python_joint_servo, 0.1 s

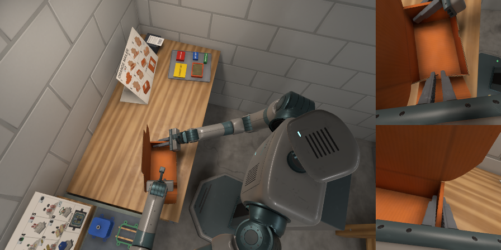R joints 7 18 -38 94 2 -32 17, 616 -68 35, 76 37 -53, 47 -88 6, 11. L joints 54 43 -94 115 48 -57 14, 471 118 82, 15 -31 -94, -91 -42 -1, 15. Torso joints 927. Base. Camera 287 305 1329, 14 -40 -90, -91 -41 4
right.servo_j([0.124, 0.322, -0.658, 1.632, 0.027, -0.558, 0.288])
right.gripper.move(0.011)
left.servo_j([0.936, 0.751, -1.639, 2.008, 0.830, -0.994, 0.252])
left.gripper.move(0.015)
torso.move(0.927)
base.move(0.000, 0.000, 0.000)

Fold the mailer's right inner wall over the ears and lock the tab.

right.servo_j([0.089, 0.309, -0.628, 1.575, -0.023, -0.450, 0.294])
right.gripper.move(0.009)
left.servo_j([0.948, 0.792, -1.587, 2.106, 0.850, -1.084, 0.400])
torso.move(0.925)
base.move(0.000, 0.000, 0.001)
